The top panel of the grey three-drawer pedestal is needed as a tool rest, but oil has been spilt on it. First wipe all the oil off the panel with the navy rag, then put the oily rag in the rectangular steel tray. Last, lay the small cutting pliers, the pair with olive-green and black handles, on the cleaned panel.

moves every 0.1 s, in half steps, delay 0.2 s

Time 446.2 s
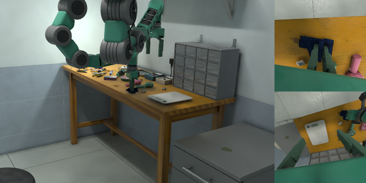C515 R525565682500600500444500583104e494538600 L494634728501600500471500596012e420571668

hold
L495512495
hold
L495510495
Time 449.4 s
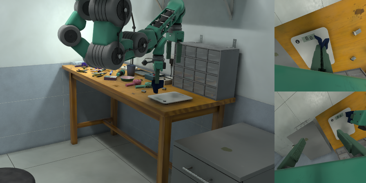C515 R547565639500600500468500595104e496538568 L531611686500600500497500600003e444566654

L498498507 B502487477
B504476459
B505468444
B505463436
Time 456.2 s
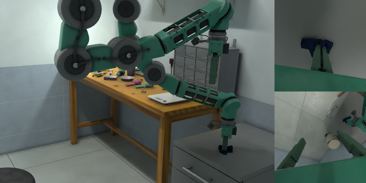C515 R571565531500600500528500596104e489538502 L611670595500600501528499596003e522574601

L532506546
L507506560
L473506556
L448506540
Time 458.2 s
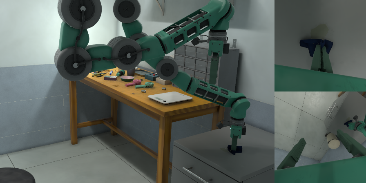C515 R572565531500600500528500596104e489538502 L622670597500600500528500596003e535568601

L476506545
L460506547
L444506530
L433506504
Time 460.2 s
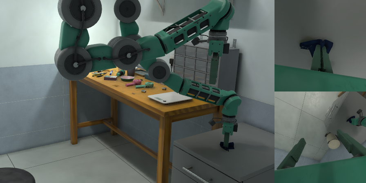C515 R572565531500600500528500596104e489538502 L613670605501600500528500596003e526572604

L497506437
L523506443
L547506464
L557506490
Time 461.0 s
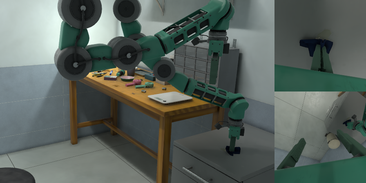C515 R572565531500600500528500596104e489538502 L620670595500600500528500596003e532569600

L447506534
L435506504
L445506470
L465506449
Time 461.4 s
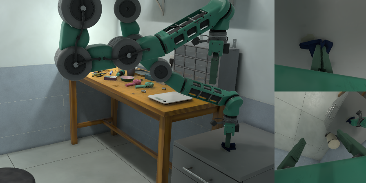C515 R572565531500600500528500596104e489538502 L616670604500600500528500596003e528571604

L498506443
L527506452
L547506480
L550506512
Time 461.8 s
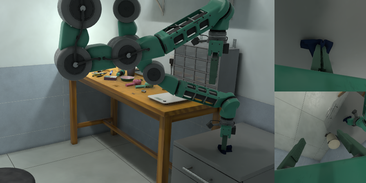C515 R571565531500600500528500596104e489538502 L611670596500600501528499596003e521574602

L527506541
L495506553
L460506537
L445506510
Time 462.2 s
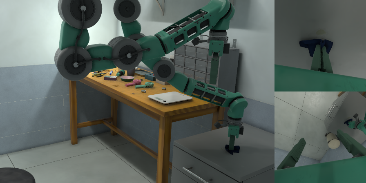C515 R572565531500600500528500596104e489538502 L619670598500600500528500596003e531569602

L456506474
L482506453
L517506461
L541504482
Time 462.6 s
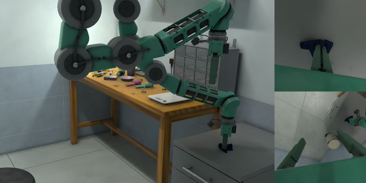C515 R571565531500600500528500596104e489538502 L611670600501600500528500596003e522573603

L537490501
L521472511
L500446518
L493428529
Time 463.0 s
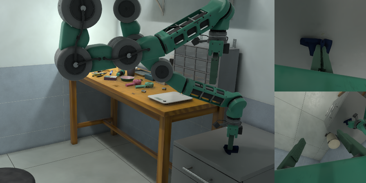C515 R572565531500600500528500596104e489538502 L617668597500600500528500596003e529570601

L485430557
L480442585
L475456597
L477464590
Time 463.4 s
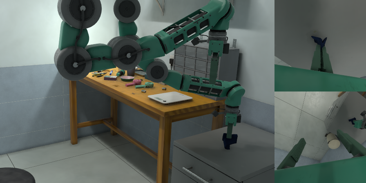C515 R572565531500600500528500596104e489538502 L616655605500600500528500596003e524571603

L483474566
L490484542
L495492520
hold
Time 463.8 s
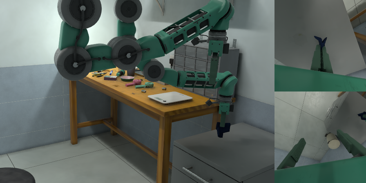C515 R572565531500600500528500596104e489538502 L612649621500600500528500596003e519572608

hold
hold
hold
hold
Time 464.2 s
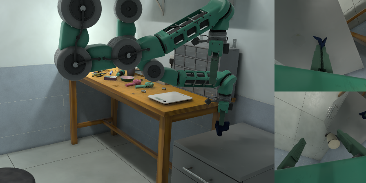C515 R572565531500600500528500596104e489538502 L611648623500600500528500596003e519572608

hold
hold
hold
hold
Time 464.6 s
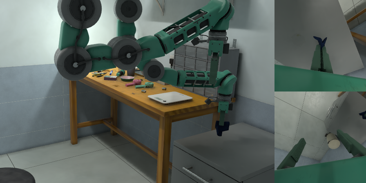C515 R572565531500600500528500596104e489538502 L611648623500600500528500596003e519571608

hold
L497504488
L491508471
L480514445
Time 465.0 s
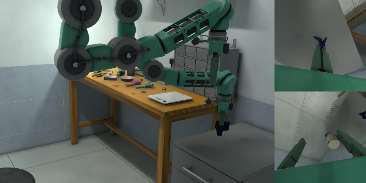C515 R572565531500600500528500596104e489538502 L611648623500600500528500596003e519572608

L473520422
L466528403
L467532399
L486548425
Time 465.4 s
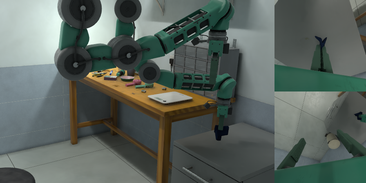C515 R572565531500600500528500596104e489538502 L607651611500600500528500596003e515573606

L511564460
L529568493
L535558510
L530544519
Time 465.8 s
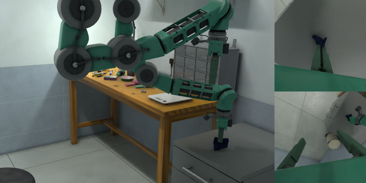C515 R571565531500600500528500596104e489538502 L605662598499600500528500596003e513575602

L517530520
L492514508
L471506491
L484508477
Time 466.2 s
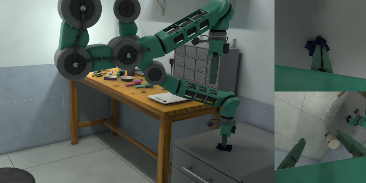C515 R572565531500600500528500596104e489538502 L610669601500600500528500596003e522574603

L515508476
L527506502
L517506529
L481506533
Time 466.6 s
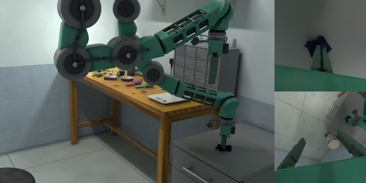C515 R571565531500600500528500596104e489538502 L610669598500600500528500596003e521574602

L455506517
L458508481
L485508454
L519506460
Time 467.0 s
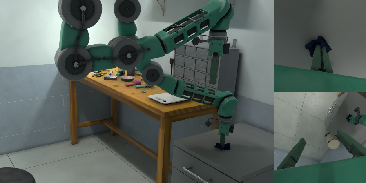C515 R572565532500600500528500596104e489538502 L607669602500600500528500596003e519575603

L540506486
L534506522
L512506547
L473506540
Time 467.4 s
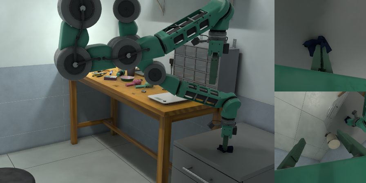C515 R572565531500600500528500596104e489538502 L612669597500600500528500596003e522574602

L449506517
L454508480
L479506458
L516506463
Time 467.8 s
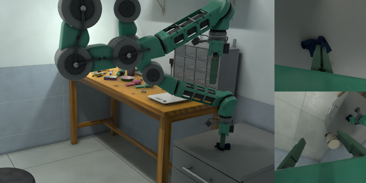C515 R572565531500600500528500596104e489538502 L608669602501600500528500596003e519575603

L539504484
L537490501
L519470512
L501444520
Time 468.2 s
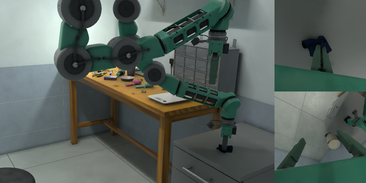C515 R572565531500600500528500596104e489538502 L611669597499600500528500596003e522574602

L490428533
L482430562
L474444587
L469458598
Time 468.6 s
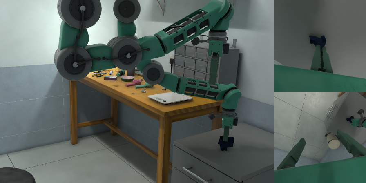C515 R571565531500600500528500596104e489538502 L612658602501600500528500596003e520574603

L471466590
L479476565
L487484540
L494492518
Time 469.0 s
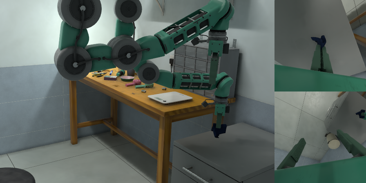C515 R571565531500600500528500596104e489538502 L606650621500600500528500596003e514574607

L498498507
hold
hold
hold
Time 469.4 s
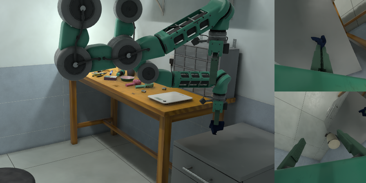C515 R572565531500600500528500596104e489538502 L605648624500600500528500596003e512574608

L501490498
L504476493500502500500e502490500
L511450487500506500500
L518430481500510500500
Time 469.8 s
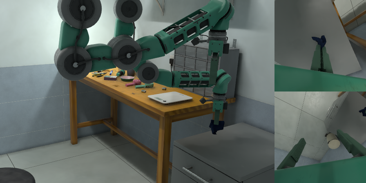C515 R572565531500600500528500596104e489538502 L605647624500600500528500596003e512574608

L523412478500510500500
L523400476500510500500
L522396474500510500500
L524394473499512502500
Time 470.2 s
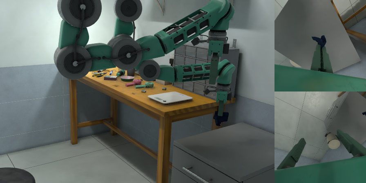C515 R572565531500600500528500596104e489538502 L609632620500600500534500594003e514571607

L524396473499512502500
L524396473500512500500
L524396473500512500500
L522398474500510502500
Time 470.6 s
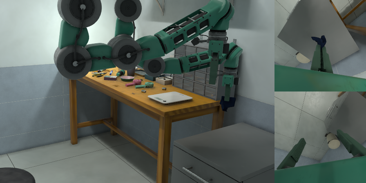C515 R572565531500600500528500596104e489538502 L613613615500600500540500591003e520565607

L523404476500510502500
L519416479500510500500
L513440485498508500500
L508464490500506500500
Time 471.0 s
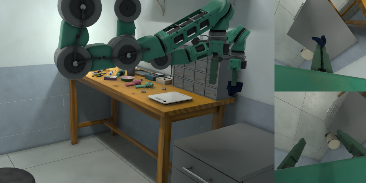C515 R572565531500600500528500596104e489538502 L617593610500600500547500588003e527557605

L503484495
hold
hold
hold
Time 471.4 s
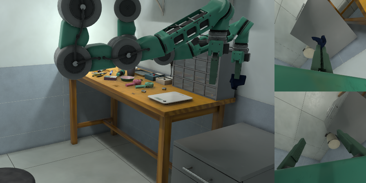C515 R572565531500600500528500596104e489538502 L619584608500600500551500586003e530551605

hold
hold
L500500502
hold
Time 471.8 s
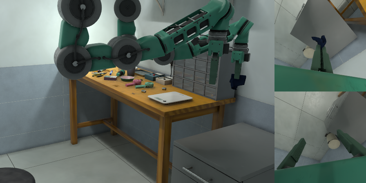C515 R572565531500600500528500596104e489538502 L619584608500600500551500586003e530551605

hold
hold
hold
hold
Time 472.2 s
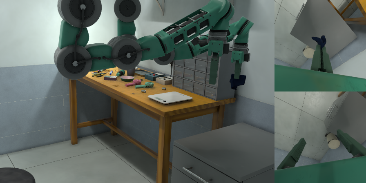C515 R572565531500600500528500596104e489538502 L619584608500600500551500586003e530551605

hold
B498502501
B493508502
B486515503
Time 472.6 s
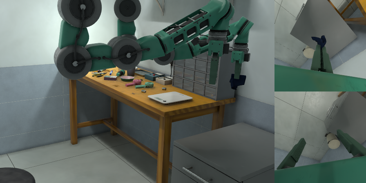C515 R572565531500600500528500596104e489538502 L619584608500600500551500586003e530551605

B478523504
B472530505
B466536506
B462541508
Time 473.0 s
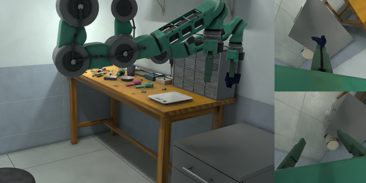C515 R567565541500600500527500596104e486538509 L614584618500600500550500587003e526551612

B457545509
B454548509
B453550509
B452551509
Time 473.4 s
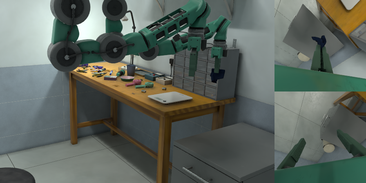C515 R556565565500600500525500597104e476538530 L601584643500600500548500588003e514551634

B453550510
B455548509
B458545509
B461542508
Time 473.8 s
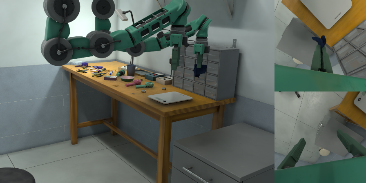C515 R542565594500600500522500598104e463538556 L585584673500600500546500589003e498551661

B465537507
B471531506
B476525505
B483517503
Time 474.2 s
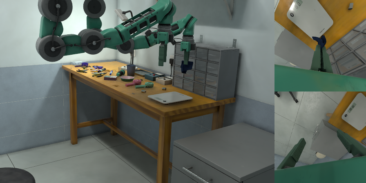C515 R530565616500600500520500598104e451538578 L571584697500600500544500590003e484551684

B491509501
B496505501
B496507501
B490514502
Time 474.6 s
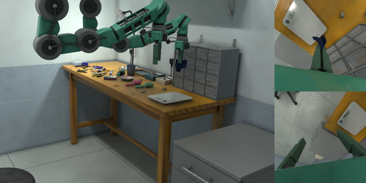C515 R525565625500600500519500598104e446538587 L566584705500600500543500590003e477551694

B482523503
B476531505
B470538506
B466544506
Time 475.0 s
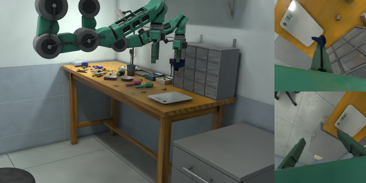C515 R522565632500600500518500598104e443538594 L562584713500600500542500591003e474551700

B462549506
B460553507
B458555508
B458554508
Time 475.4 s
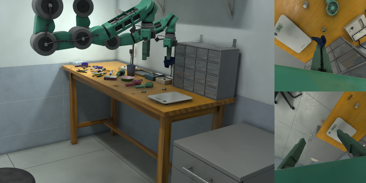C515 R512565652500600500517500599104e434538614 L551584734500600500541500591003e463551721

B458555508
B459554508
B461551507
B464546507
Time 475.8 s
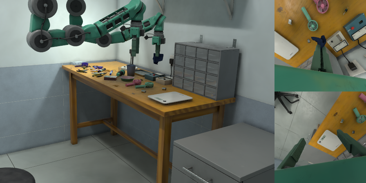C515 R497565684500600500514500599104e421538640 L533584767500600500538500592003e447551748

B468541506
B473535505
B479528504
B485520503
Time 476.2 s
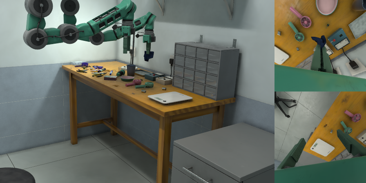C515 R485565707500600500512500599104e409538663 L519584791500600500537500593003e433551771

B491512502
hold
hold
hold
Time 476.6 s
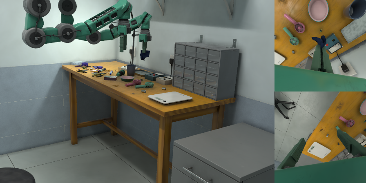C515 R480565717500600500511500599104e404538673 L514584800500600500536500593003e427551782

hold
hold
hold
hold
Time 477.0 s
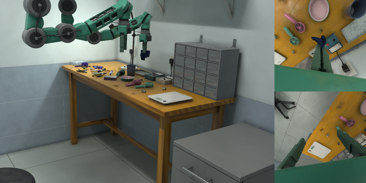C515 R480565716500600500511500599104e404538673 L515584799500600500536500593003e427551781

hold
hold
L503506512500498500500
L505514528500496500500
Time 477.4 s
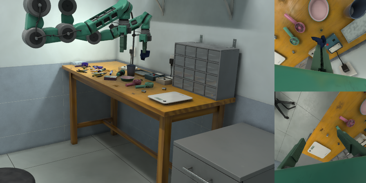C515 R480565716500600500511500599104e404538673 L514584800500600500536500593003e427551782

L509528553500492500500
L514540575500490500500
L519548594500488500500
L522550604500488498500
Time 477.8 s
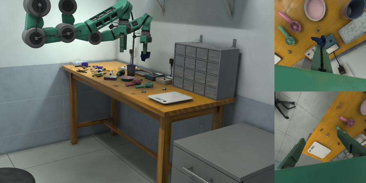C515 R480565716500600500511500599104e404538673 L516588807500600500532500595003e428552783

L521552610500488498500
L519552609501488498500
L515552610501488498500
L506552608501488498500
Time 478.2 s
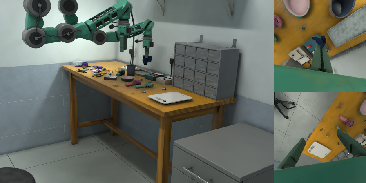C515 R480565716500600500511500599104e404538673 L520598827499600499525501597003e434553792

L488554608502486500500
L474556601502486500500
L469570582501488498500
L472584561501492498500
